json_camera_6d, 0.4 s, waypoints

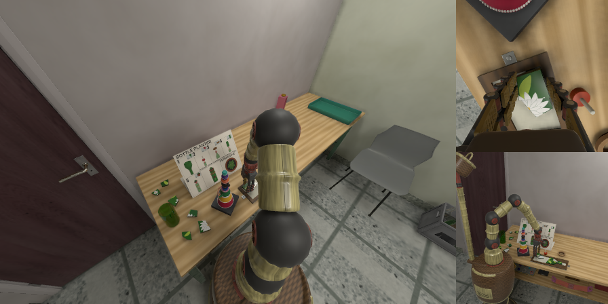R 123 218 977, 0 70 71, -37 -66 65, 51. Base. Camera 891, 0 -71 -70
{"arm": {"position": [0.123, 0.218, 0.977], "rotation": [-0.927, 0.264, -0.265, -0.374, -0.659, 0.653], "gripper": 0.051}, "base": [0.000, 0.000, 0.000]}

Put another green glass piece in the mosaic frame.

{"arm": {"position": [0.124, 0.224, 0.984], "rotation": [-0.927, 0.264, -0.265, -0.374, -0.659, 0.653], "gripper": 0.046}, "base": [0.000, 0.000, 0.000]}
